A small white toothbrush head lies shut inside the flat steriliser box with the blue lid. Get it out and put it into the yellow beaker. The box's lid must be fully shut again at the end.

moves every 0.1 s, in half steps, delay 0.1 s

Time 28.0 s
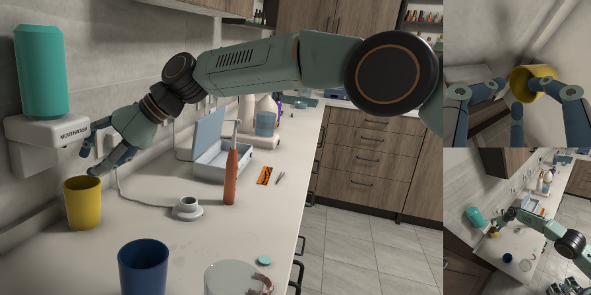C520 R447566401429571494569567475037t500473647i523513646m477513647e561508354

R522494502t500494500i505503500m495503500
R548488507503498500500t500492500i507504500m493504500
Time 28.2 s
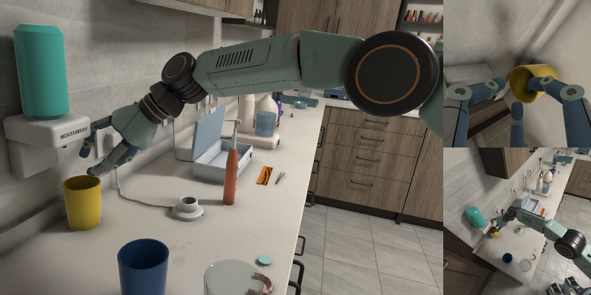C520 R447566401429571494569567475037t500473647i523513646m477513647e561508354

R566476527514494498500t500493500
R571474549527490496500
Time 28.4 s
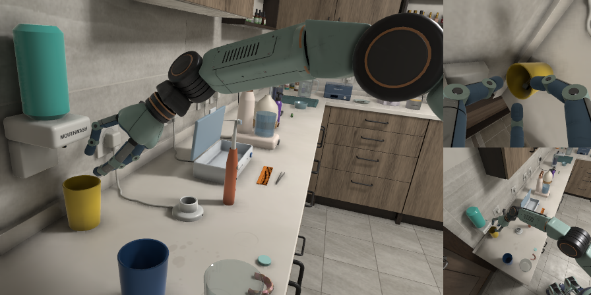C520 R453564403430571495570568477049t500467647i528516647m472516647e566498355

R562472564537486491500
R553472575544484486500
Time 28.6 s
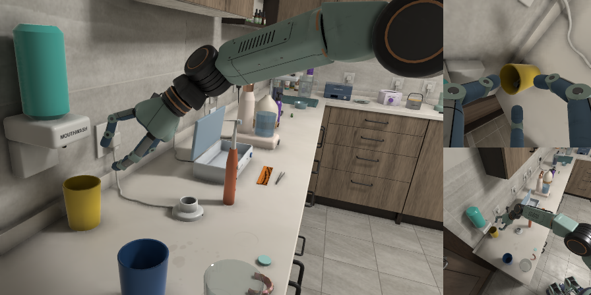C520 R461561409431572501572569489053t500465647i530517647m470517647e570493355

R549472577547484486500
R549472577547484486500
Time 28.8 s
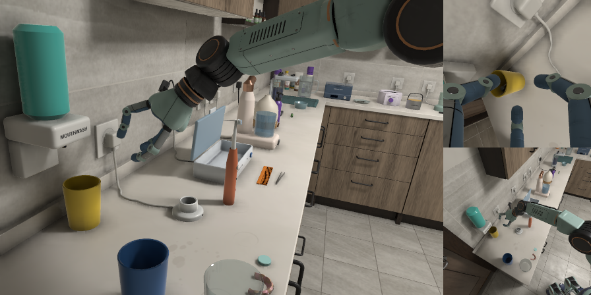C520 R465559416434574507575567501053t500465647i530517647m470517647e571492356

R547472576545482485500
R548472578545482482500
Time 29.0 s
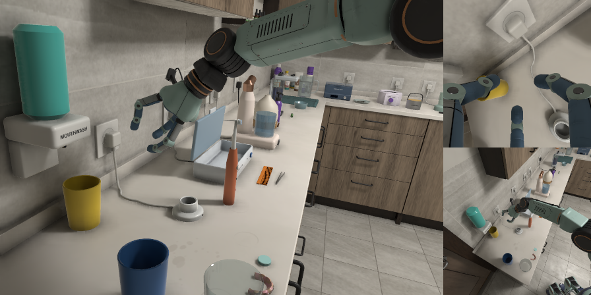C520 R471556424437576516577561518053t500465647i530517647m470517647e574490357

R546472577545484482500
R548472578546484480500
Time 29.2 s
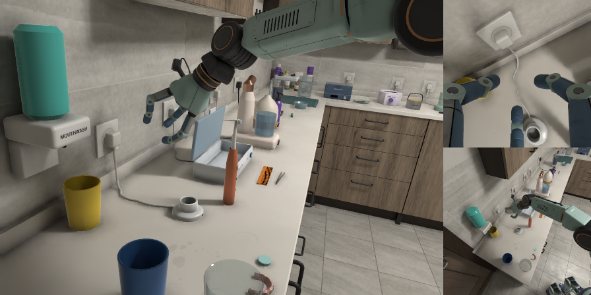C520 R476553433440576525579552533054t500465647i530517647m470517647e575489358

R549472577543482478500
R547472576541482477500
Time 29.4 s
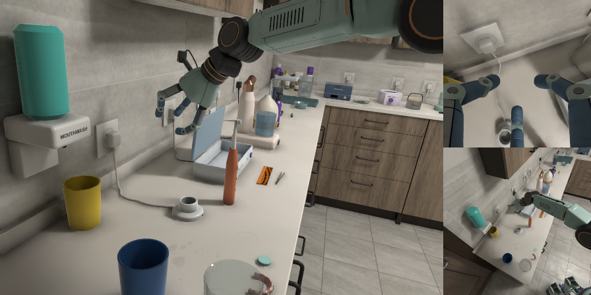C520 R482550442444575534580539546054t500465647i530517647m470517647e577489359

R547474576541484477500
R546474574541486477500
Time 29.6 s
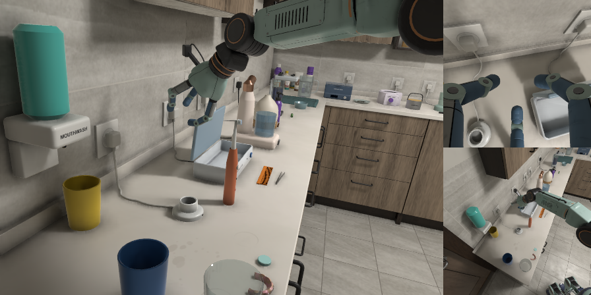C520 R488546453448573544578519559054t500465647i530517647m470517647e579489362

R541478568539486477500
R529486556532488479500
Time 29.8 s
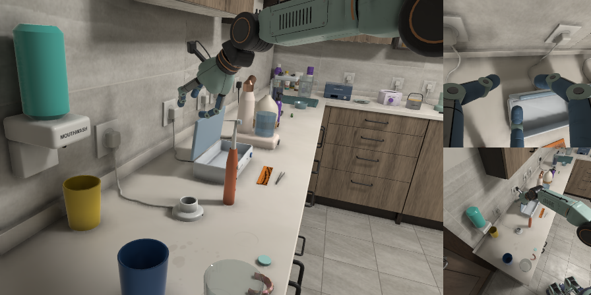C520 R492543460451571551576507564054t500465647i530517647m470517647e580490362

R509502537524492483500
R494514518516496490500
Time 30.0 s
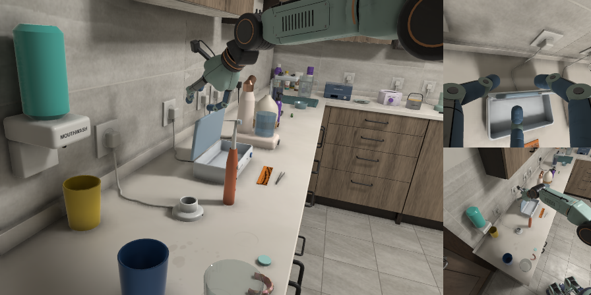C520 R496541466454568557573492568054t500465647i530517647m470517647e580491364

R491512505509498495500
hold
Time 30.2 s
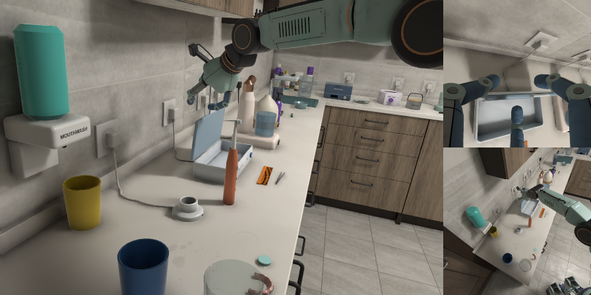C520 R495543469456566560571485569054t500465647i530517647m470517647e579494364

hold
R503516510
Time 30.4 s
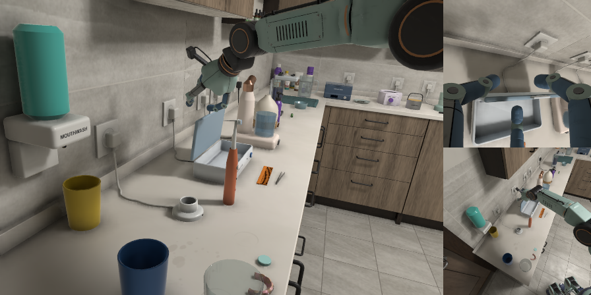C520 R495543469456566561570483569054t500465647i530517647m470517647e578494364

R502534520
R504544527
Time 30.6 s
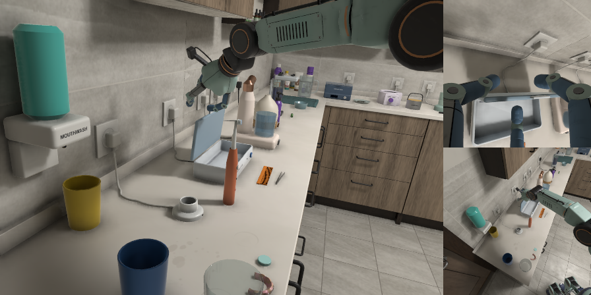C520 R495545470456566561571483569054t500465647i530517647m470517647e578495365

R507544526
R505540522
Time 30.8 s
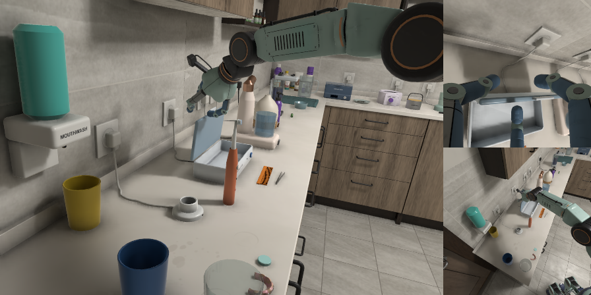C520 R496549473456566561571483569054t500465647i530517647m470517647e578499367

R506530518499500502500
R521520512493504505500
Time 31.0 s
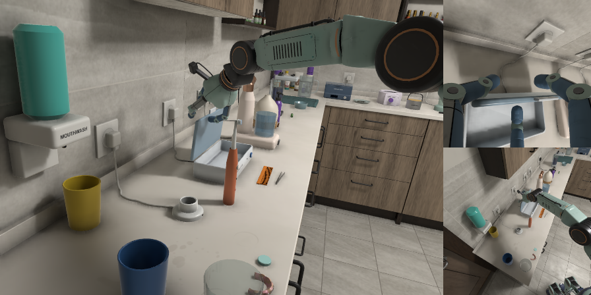C520 R496554475456566561571483569054t500465647i530517647m470517647e577503369

R539512505490506510500
R559510503483508515500
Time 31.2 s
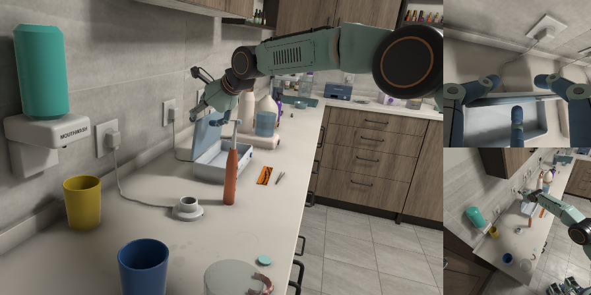C520 R498557476456567560572486568054t500465647i530517647m470517647e579504370

R573516507478508518500
R574524513473506522500
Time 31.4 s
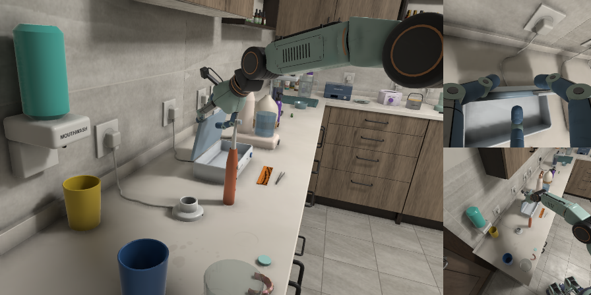C520 R504558477454568558574494566054t500465647i530517647m470517647e582499371

R572530516471502520500
R565538518471494520500
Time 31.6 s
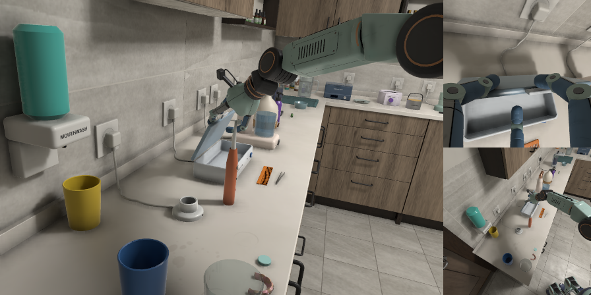C520 R513560478450569552576506564054t500465647i530517647m470517647e588497373

R556544519474488520500
R546546516478482515500
